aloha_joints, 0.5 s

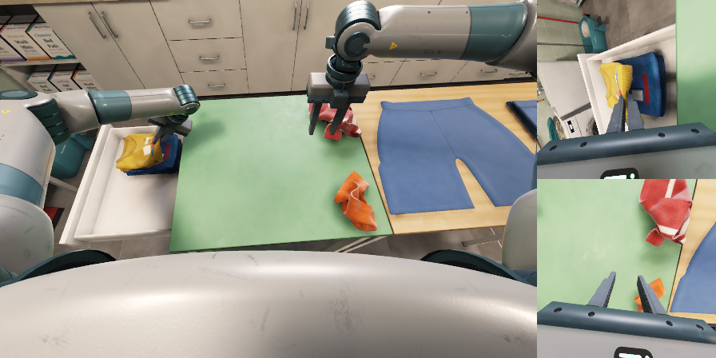R joints 91 39 -95 120 -92 86 -99, 515 -155 997, 0 0 -100, 0 -100 0, 50. L joints 70 38 -101 85 -128 102 58, 611 429 815, -4 67 -74, 5 -74 -68, 6. Torso joints 763. Base. Head 0 63. Camera 120 0 1468, 45 0 -89, 0 -100 0
[1.227, 0.659, -1.761, 1.488, -2.231, 1.786, 1.019, 0.05, 1.593, 0.675, -1.657, 2.089, -1.598, 1.497, -1.725, 0.39, 0.763, 0.000, 0.000, 0.000, -0.001, 1.101]

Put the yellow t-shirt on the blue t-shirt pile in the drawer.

[1.204, 0.664, -1.730, 1.488, -2.207, 1.725, 1.017, 0.04, 1.593, 0.675, -1.657, 2.089, -1.598, 1.497, -1.725, 0.39, 0.763, 0.000, 0.000, 0.000, -0.001, 1.101]
